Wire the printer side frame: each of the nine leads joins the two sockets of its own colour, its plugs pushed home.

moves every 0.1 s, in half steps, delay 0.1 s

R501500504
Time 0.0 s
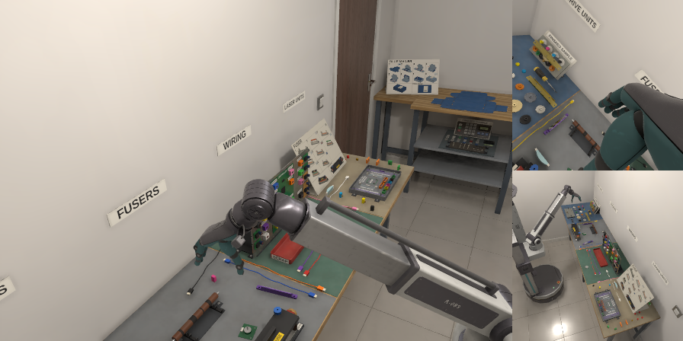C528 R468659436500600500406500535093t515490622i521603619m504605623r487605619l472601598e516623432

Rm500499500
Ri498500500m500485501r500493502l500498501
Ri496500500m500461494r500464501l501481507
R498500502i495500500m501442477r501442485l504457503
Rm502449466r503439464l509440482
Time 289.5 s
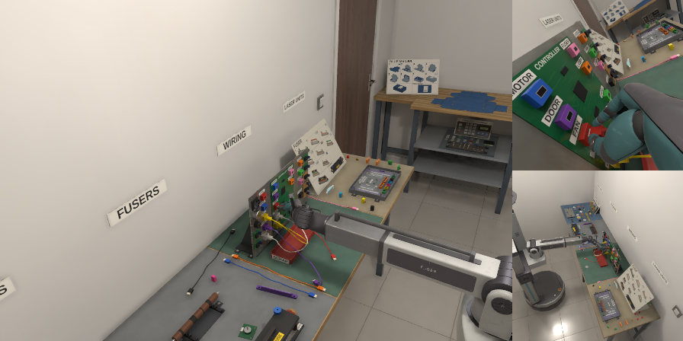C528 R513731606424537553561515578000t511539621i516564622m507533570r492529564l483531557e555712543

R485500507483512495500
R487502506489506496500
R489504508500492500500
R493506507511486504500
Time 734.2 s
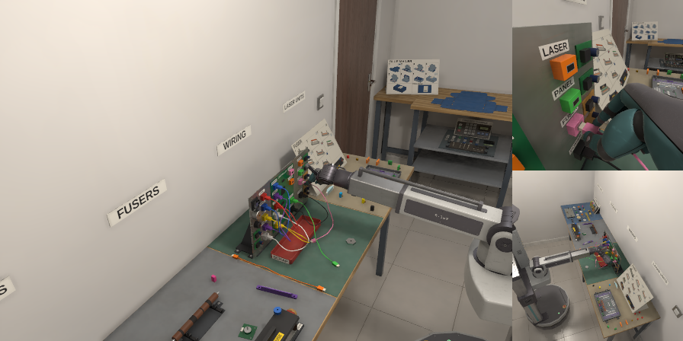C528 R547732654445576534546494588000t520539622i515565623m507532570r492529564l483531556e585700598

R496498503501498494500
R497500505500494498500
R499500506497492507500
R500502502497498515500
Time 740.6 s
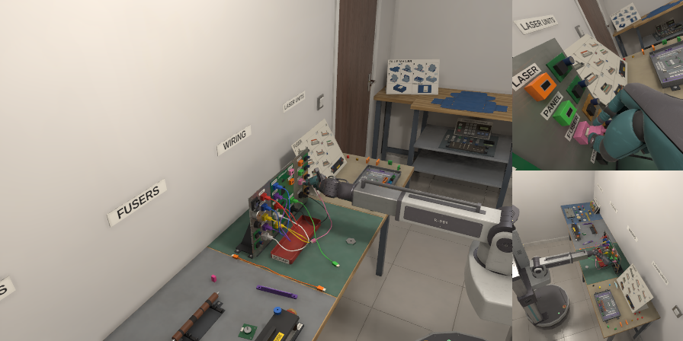C528 R545731655426542553560507579000t513541622i515565623m507533570r492529564l483531556e588712593

R491502508496490501500
R489500508487500498500
R487500504481512497500
R489502504487504498500
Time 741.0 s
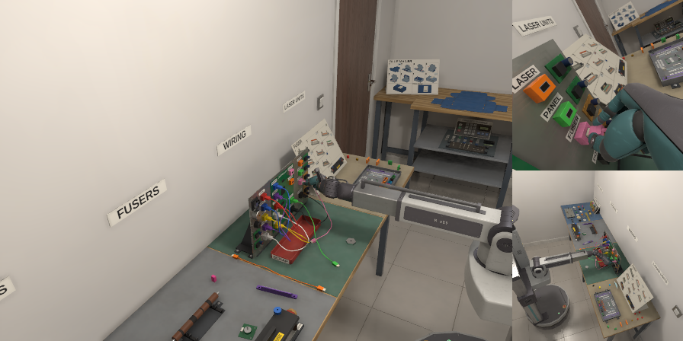C528 R544731655427543552562511578000t512541621i515565623m507533570r492529564l483531556e585710594

R493502505500492498500
R495506507511486502500
R493508507515488505500
R491506504505502505500
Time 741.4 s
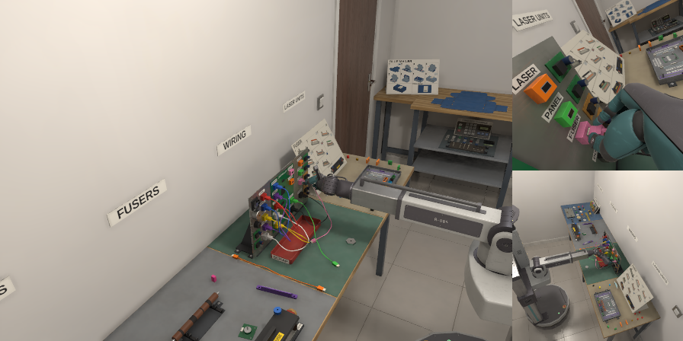C528 R545731655424542550559510580000t512541621i515565623m507533570r492529564l483531556e589712594

R488502502492514501500
R488502502492508499500
R491502504499496496500
R493504505502492498500
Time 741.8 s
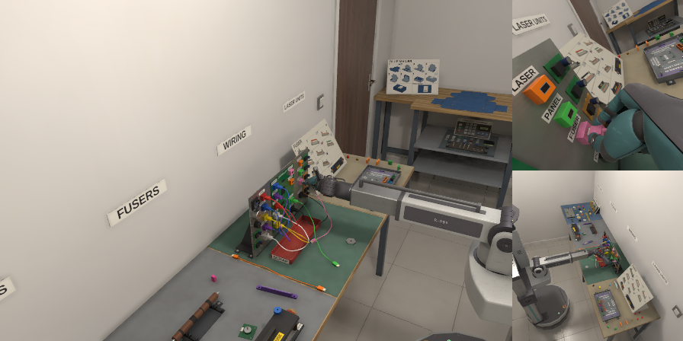C528 R544731655426542553562512577000t512541621i515566623m507533570r492529564l483531556e586711594

R493504505
hold
hold
R490506502506506501500
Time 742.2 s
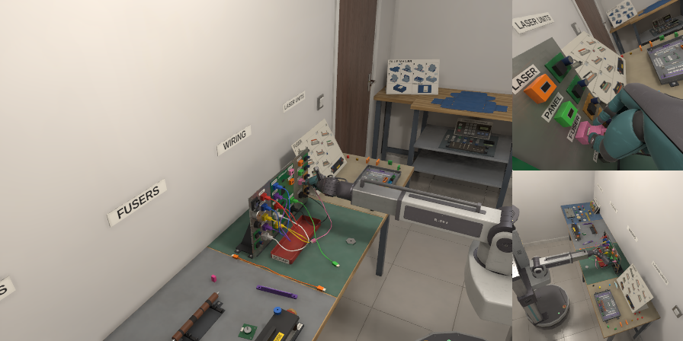C528 R544731655425542551560511579000t512541621i515565623m507533570r492529564l483531556e587711594

R488506502513510504500
R489504504507498503500
R491502508498488500500
R489500508489498498500
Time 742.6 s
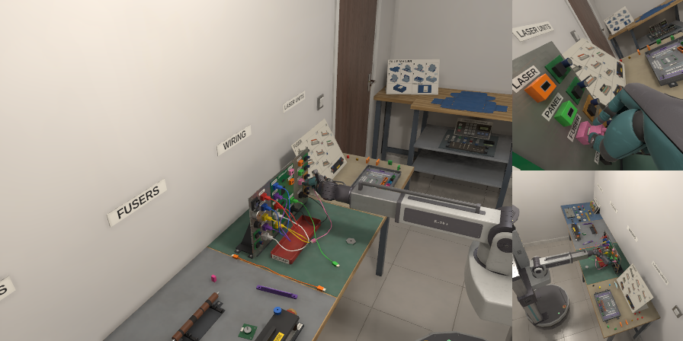C528 R544731655426538555562508578000t512541621i515566623m507533570r492529564l483531556e586713592

R487500504483512495500
R487502504489506496500
R491504506500492500500
R493508507509486504500
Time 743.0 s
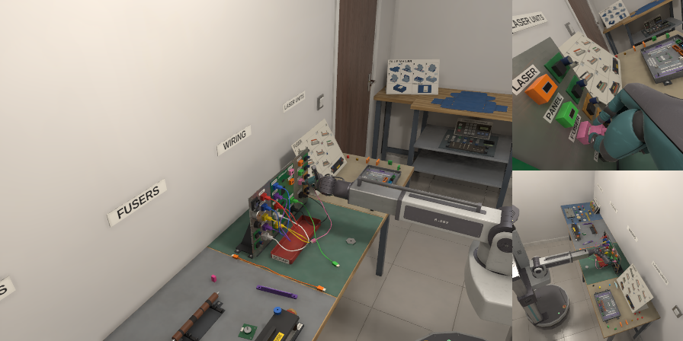C528 R544731655428544553564513576000t512541621i515566623m507533570r492529564l483531556e585710594

R493508507513488506500
R489506504505502505500
R488502502492514501500
R490500502493508497500
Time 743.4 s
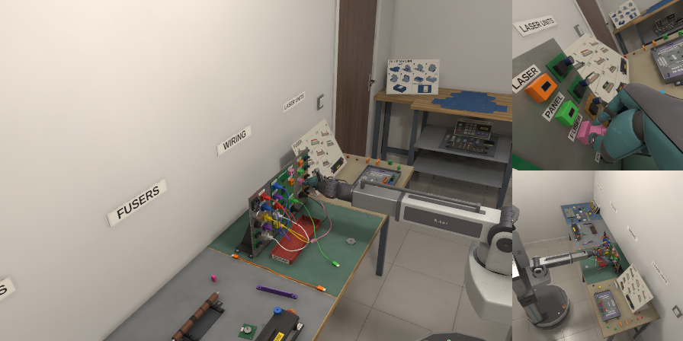C528 R544731655424539552560510579000t512541621i515566623m507533570r492529564l483531556e587713594

R492502503499494496500
hold
hold
hold
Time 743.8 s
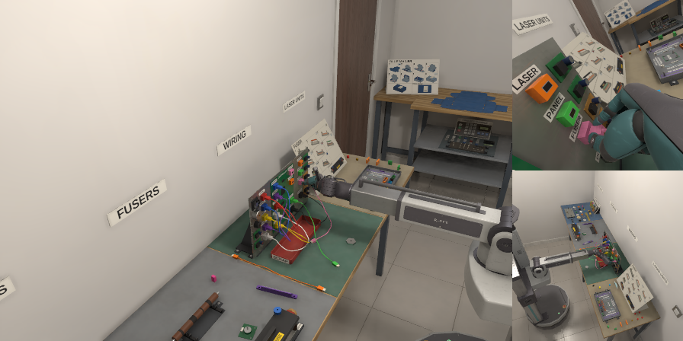C528 R543731655426541552561511578000t512541621i515566623m507533570r492529564l483531556e586711594

R491502504497502496500
R488502502495504495500
R491502504497496496500
R491504506502488500500
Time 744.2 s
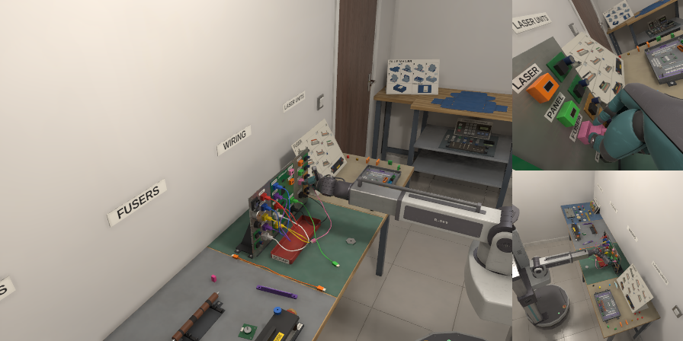C528 R543731655427544553563512577000t512541621i515566623m507533570r492529564l483531556e585710594

R491504506503492504500
R491504504503502504500
hold
hold
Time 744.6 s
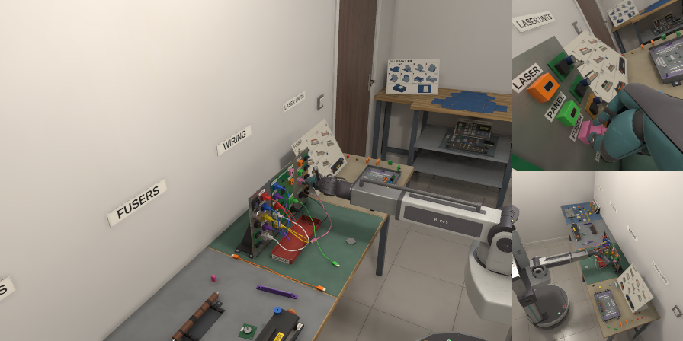C528 R543731656425542551560511579000t512541621i515566623m507533570r492529564l483531556e586711594

R488502502498502498500
R486502502495504495500
R489504504497496496500
R491504506500488500500
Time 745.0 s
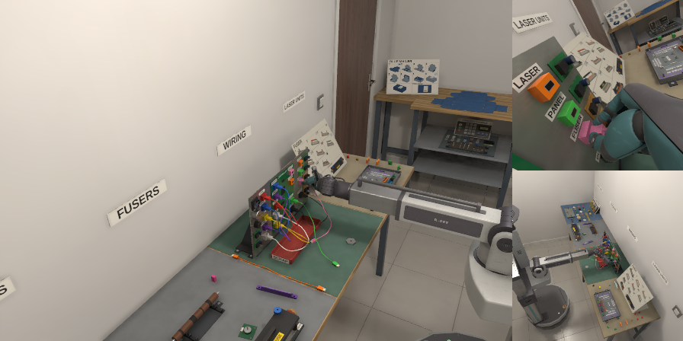C528 R543731656427544552562511577000t512542621i515566623m507533570r492529564l483531556e585710594

R491504506503492504500
R489504504503500504500
R489504504500502502500
R489504504
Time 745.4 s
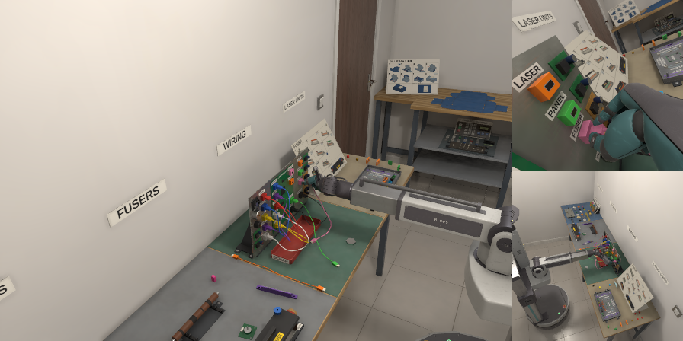C528 R543731656425542551560511579000t512542621i515566623m507533570r492529564l483531556e586711594

hold
hold
R494502501t505514494i503481496
R500502500t504511496i502485497
R500502500t504509497i502487498
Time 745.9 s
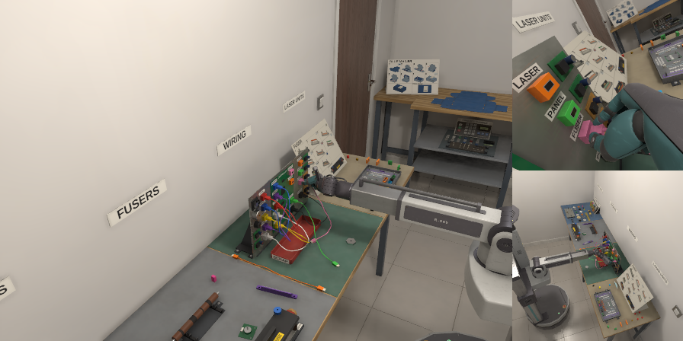C528 R543731655425542551560511579000t512541621i515566623m507533570r492529564l483531556e587711594

R500502498500500500500t503508497i501489498
Rt503507498i501491499m500500501l501500502
Rt503506498i501492499m500500502r499501500l501500503
R500500498m500500504r499501501l501500504
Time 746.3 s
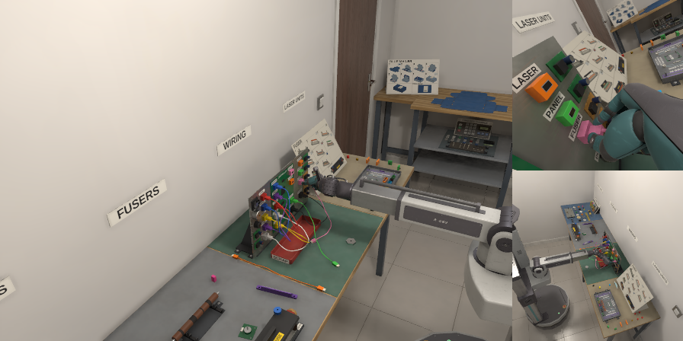C528 R544731655425542551560511579000t513540622i515566623m507533570r492529564l483531557e587711594

Rt502506498i501493499m500500504r499501502l500500504
Rt502505498m500501504r500500502l500500504
Rm500501504r500500502l501500504
Ri501493499m500501504
Rt502505499r500500501l501500502
R502500500t502500499i500496499m500501505r500500502l500500502
Rt502493500i500499500m500501507r499501503l500501504
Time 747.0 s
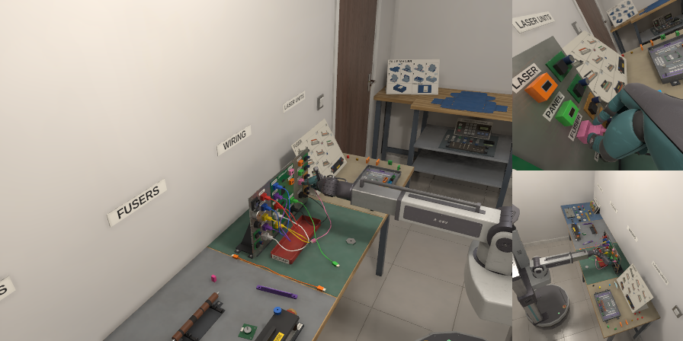C528 R544731655425542551560511579000t514539622i516567623m507534577r492530570l483531562e587711594

R502500502t501488500i499502500m500502506r499501503l499501505
R504500499t500488500m500502507r499501503l499501505
R514496498t500493500r500501503l500500503
R524488496t500497500r500501503l500501502
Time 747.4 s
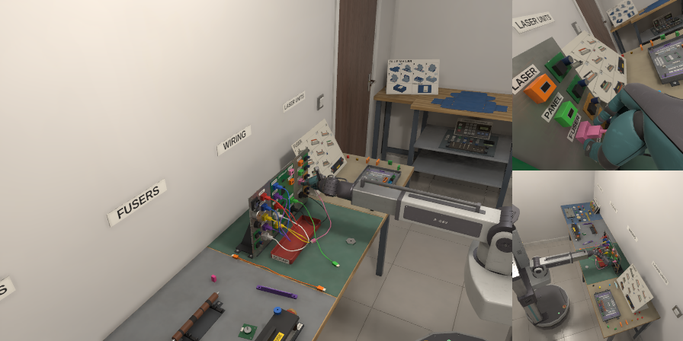C528 R544731655425542551560511579009t515528622i515568623m507536585r491531575l481532567e588711594

R532480488l500501502
R535476478500496500500r500500502l500501502
R526486465504484497500
R517500458505472495500
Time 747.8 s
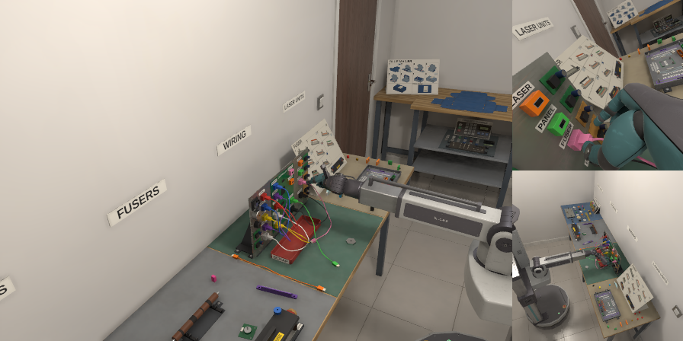C528 R551727651423542549558511581011t515526622i515568623m507536587r491532578l481533569e595707591

R511508457505466495500l501500502
R507510460505466495500
R505512462507464495500
R505512462507464495500
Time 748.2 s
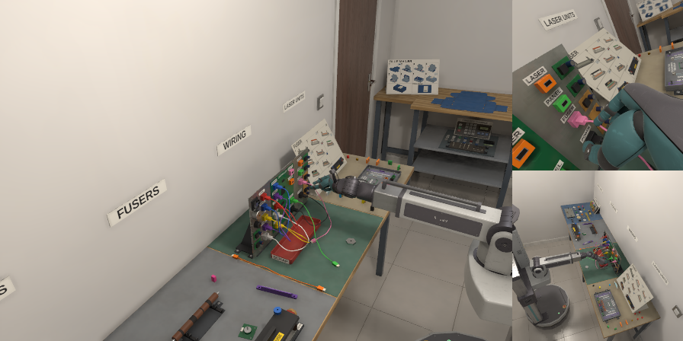C528 R553729640415544528533504594011t515526622i515568623m507536587r491531579l482532571e609710586

R504510465505464495500
R504510465505464493500
R504510467507464493500
R503508469507464495500
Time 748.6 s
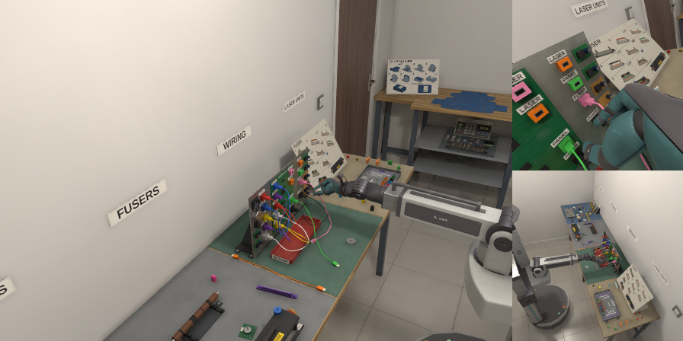C528 R554731631412547507507498600011t515526622i515568623m507536587r491531579l482532571e618711585

R503510469505464495500
R503510469505464493500
R501510469507462493500
R501508471507462495500
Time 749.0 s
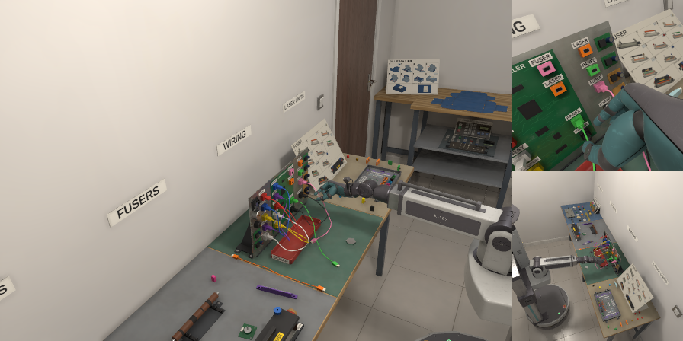C528 R555733624414550489484495599011t515526622i515568623m507536587r491531579l482532571e623712587

R501508471505462495500
R499508470505462493500
R499508470505462493500
R499508470505462495500
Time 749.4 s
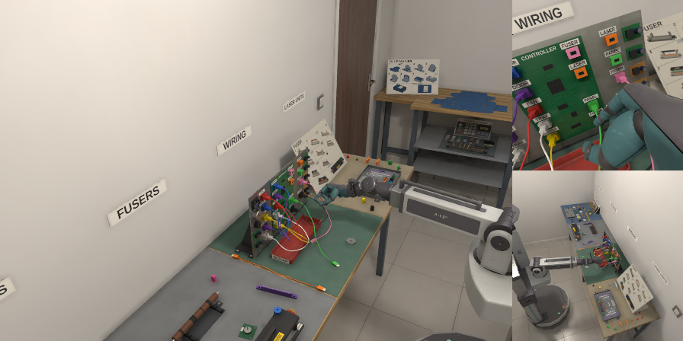C528 R555735617422555469458491590011t515526622i515568623m507536587r491531579l482532571e626713592

R499508470507462495500
R499508470507464493500
R501508471505464493500
R499508472505462495500
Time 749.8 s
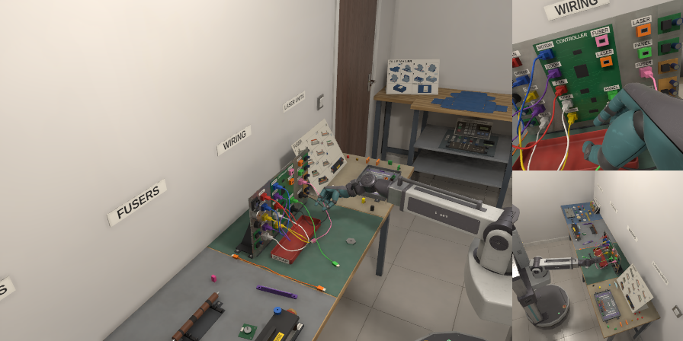C528 R556736610435560452435489575011t515526622i515568623m507536587r491531579l482532571e626712597

R499508470505462495500
R498508468507464493500
R498510468507464493500
R498510468505464493500
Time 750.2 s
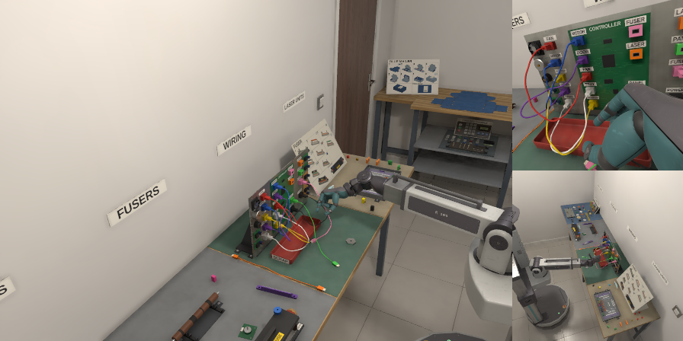C528 R557738602453565440417489554011t515526622i515568623m507536587r491531579l482532571e623712602

R498510468505464495500
R498508466505464495500
R498508464507464493500
R498510464507464493500
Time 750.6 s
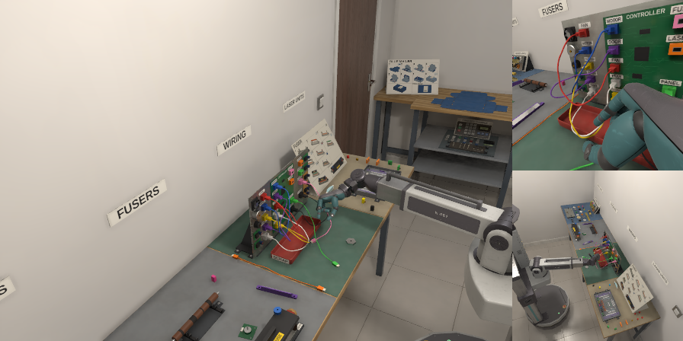C528 R557740594473569433405491529011t515526622i515568623m507536587r491531579l482532571e617711605

R497510462505464495500
R499510462505464495500
R499510460507464493500
R498510458507464493500
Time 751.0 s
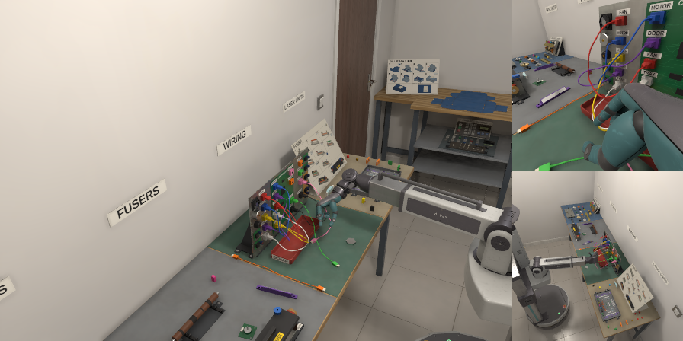C528 R558743584497574433400495499011t515526622i515568623m507536587r491531579l482532571e607710605

R498510458505466495500
R499508460505468495500
R500506465503474495500
R500506476503482495500
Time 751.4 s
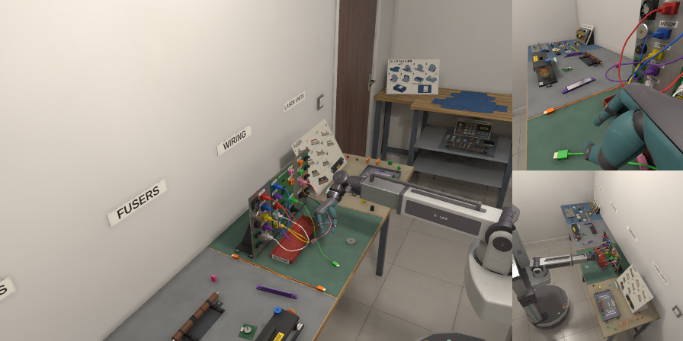C528 R559745576515576437403499476011t515526622i515568623m507536587r491531579l482532571e598710602

R500504488502490498500
hold
hold
hold
R503514491500494500500
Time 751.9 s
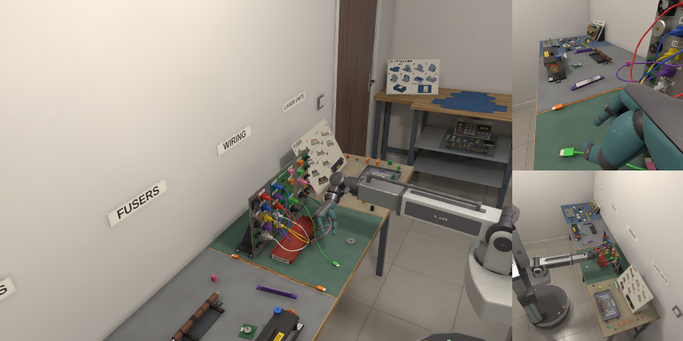C528 R559745574519577439404500471011t515526622i515568623m507536587r491531579l482532571e596710601

R504528479500488500500
R507542470500484500500
R510550464500480500500
R511554461500478500500
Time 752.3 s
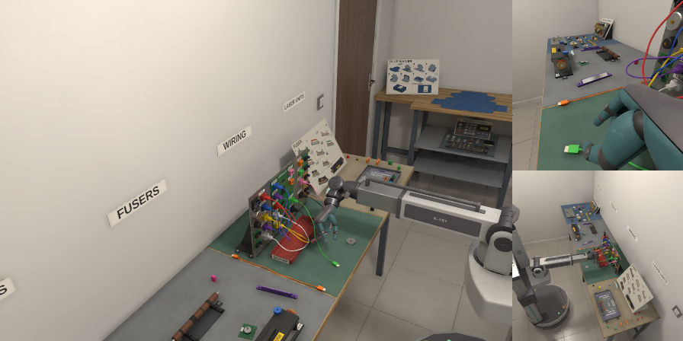C528 R561752569524577441407500462011t515526622i515568623m507536587r491531579l482532571e594717597

R509554462500478500500
R508552468500480500500
R506548477500484500500
R503544485
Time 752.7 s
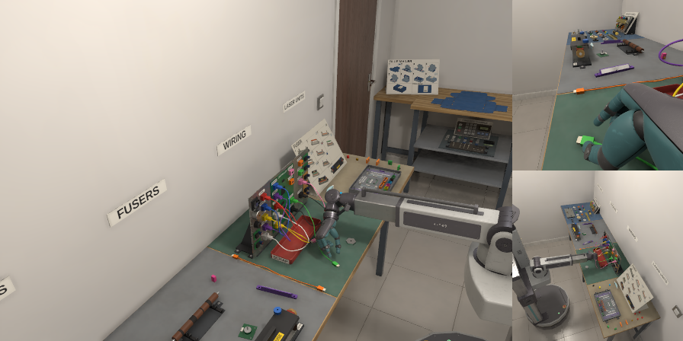C528 R563762562532577445414500450011t515526622i515568623m507536587r491531579l482532571e591724593

R501538496500498500500
R500528500
R498516502
hold
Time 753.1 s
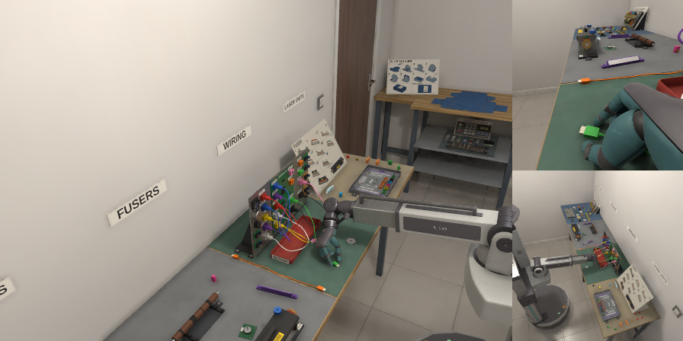C528 R563770560534577446416500446010t516527622i515568623m507536587r491531579l482532571e590731592

hold
R500510498t497500501
R499510496500500500500i500497500
Rt497504500i500494499
Rt498504500
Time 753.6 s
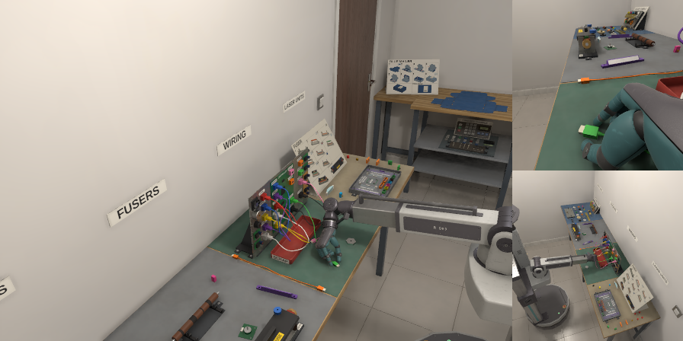C528 R563770560535577446416500446010t517526622i515568623m507536587r491531579l482532571e589731592

hold
Ri500497500
Rt497505500i500499500
Ri500498500
Ri500496500
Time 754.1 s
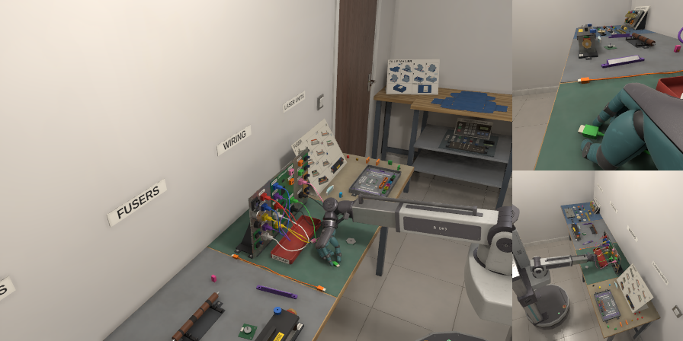C528 R563770560535577446416500446008t518527622i515566623m507536587r491531579l482532571e589731592

Rt497506499i500495499
Ri501495499
Rt497506500
Ri500502501
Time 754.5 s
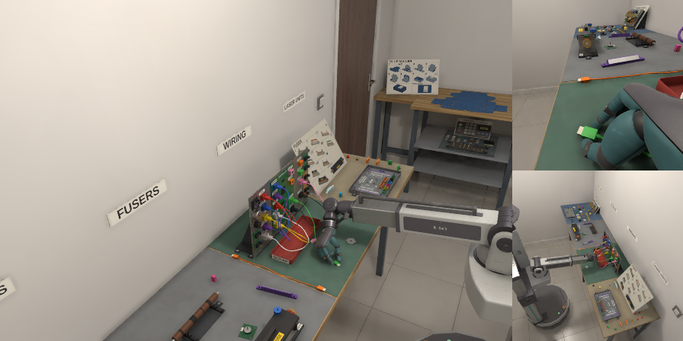C528 R563770560535577446416501446005t518528622i516560622m507536587r491531579l482532571e589731592

Ri499504501
Rt497507499
Rt496506500i500499500
Rt496501499i501496499
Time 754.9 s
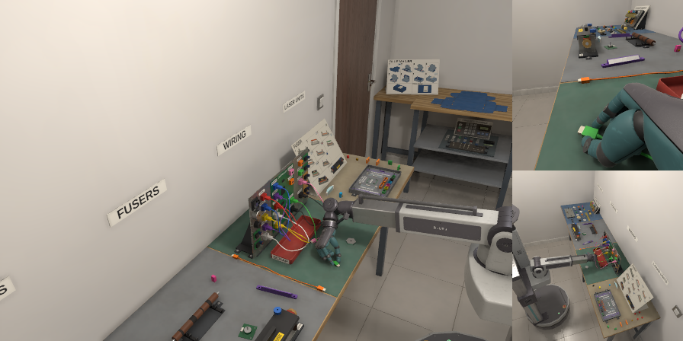C528 R563771560535577446416500446002t519532623i516561622m507536587r491531579l482532571e589731592

Rt497506498i501495499m500500499r500500498l500500499
Rt497512495i501489497m500498496r500499496l501499497
Rt498518493i502485495l502499496
Rm500498496r500499496l502499496
